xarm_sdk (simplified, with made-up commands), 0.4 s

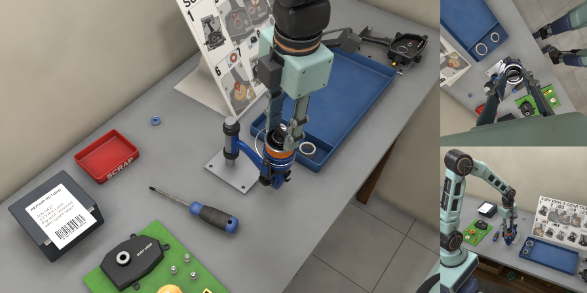R 398 -124 198, 0 0 -100, -96 29 0, 40. Base. Camera 138 285 746, 44 -44 -78, -72 -69 -2
arm.set_servo_cartesian([397.6, -123.7, 197.9, -179.7, 0.0, -106.7])
arm.set_gripper_position(249)
base.move(0.0, 0.0, 0.0)

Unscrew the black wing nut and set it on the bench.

arm.set_servo_cartesian([398.0, -123.7, 197.8, -180.1, 0.4, -156.9])
base.move(-0.1, 0.0, 0.0)
